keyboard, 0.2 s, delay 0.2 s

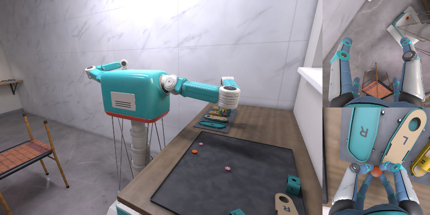R 404 428 1042, 0 100 -1, 83 0 56, 22, tips 0 -17 123, 18 0 122, 0 18 122, -17 0 123. L -344 321 1574, 0 100 0, 87 0 -50, 126, tips 0 73 123, 73 0 123, 0 -73 123, -73 0 123. Base. Camera 509, -2 33 94, 100 5 0

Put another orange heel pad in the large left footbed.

R> a25 f9 w30 e2 x15
